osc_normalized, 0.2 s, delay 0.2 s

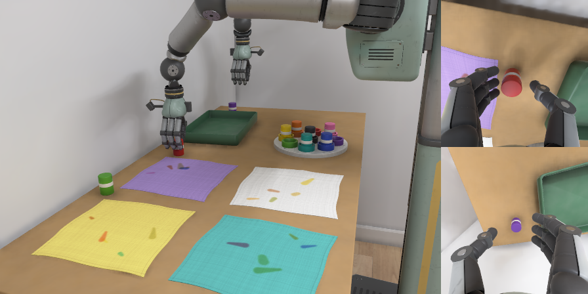R 638 -390 160, 0 -1 -100, 0 100 -1, 61, tips 0 -40 145, 23 39 147, 0 38 147, -23 38 147. L 645 155 46, 0 0 -100, 17 -99 0, 54, tips 0 37 145, 23 -35 146, 0 -35 147, -23 -34 147. Base. Camera -30 1188 443, 42 -84 -33, -90 -44 -4

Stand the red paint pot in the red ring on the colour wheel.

[0.000, 0.000, 0.000, 0.000, 0.000, 0.000, 0.03, 0.000, 0.000, 0.000, 0.000, 0.000, 0.000, 0.000, 0.000, 0.000, 0.000, 0.000, 0.000, 0.000, 0.000, 0.000, 0.000, 0.000, 0.000, 0.47, 0.000, 0.003, -0.006, 0.000, -0.012, 0.000, 0.000, -0.009, 0.001, 0.000, -0.011, 0.000, 0.000, 0.000, 0.000]
